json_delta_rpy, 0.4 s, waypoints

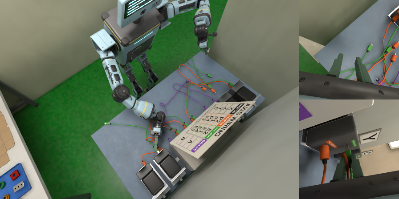R 733 -402 91, 67 -74 -7, 0 -8 100, 14. L 448 378 172, 34 24 -91, 58 -82 0, 31. Base. Camera 894 -494 1198, -37 23 -90, 64 76 -7

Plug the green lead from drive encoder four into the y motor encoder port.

{"right": {"position": {"x": 6.4, "y": -0.8, "z": -1.3}, "grip": 0.00}, "left": {"position": {"x": 0.0, "y": 0.1, "z": -0.2}}, "base": {"forward": 0.1, "left": 0.0, "turn_left": 0.0}}
